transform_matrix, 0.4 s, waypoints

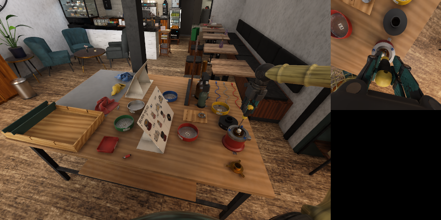R 607 -668 296, 1 0 -100, -31 -95 0, 31. Base. Head -16 40. Camera 132 -25 818, 74 -21 -64, -27 -96 0
matrix: 0.951 -0.309 0.008 0.607 -0.309 -0.951 -0.004 -0.668 0.009 0.001 -1.000 0.296; gripper: 0.031
base: 0.000 0.000 0.000
head: -0.278 0.698

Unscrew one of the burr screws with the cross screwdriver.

matrix: 0.945 -0.327 0.004 0.607 -0.327 -0.945 -0.005 -0.668 0.006 0.004 -1.000 0.299; gripper: 0.000
head: -0.277 0.697
